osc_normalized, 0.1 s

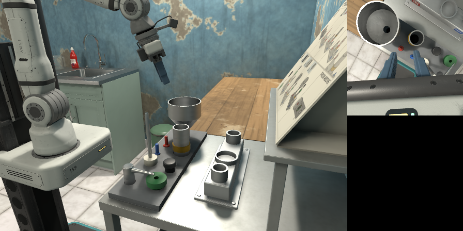R 460 124 269, 26 19 -95, 59 -81 0, 31. Camera 774 -539 417, -37 86 -35, 92 38 -4

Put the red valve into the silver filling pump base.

[-0.047, 0.015, -0.135, 0.007, -0.023, 0.049, 0.45]
